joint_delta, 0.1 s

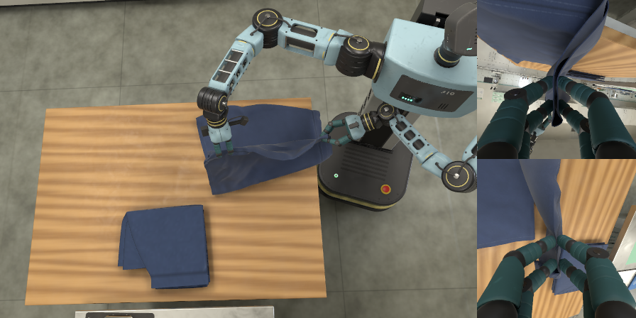R joints 108 103 -99 94 -80 82 140, 402 -548 1045, 33 19 -93, 80 47 38, 0, tips 18 -7 131, 19 8 133, -19 9 132, -19 -6 133. L joints 62 -10 -123 110 -15 -70 16, 218 -244 911, 47 -79 -40, 81 56 -16, 0, tips 19 7 131, 19 -8 133, -19 -9 132, -19 5 133. Torso joints 734. Base. Camera 806 -309 2420, -27 -13 -95, -29 95 -5

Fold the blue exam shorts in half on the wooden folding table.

R499497499499501498502500t500519490i500470482m500472483r500529482 L502503501501500503501500t500469479i500545462m500543465r500457462 B458480500
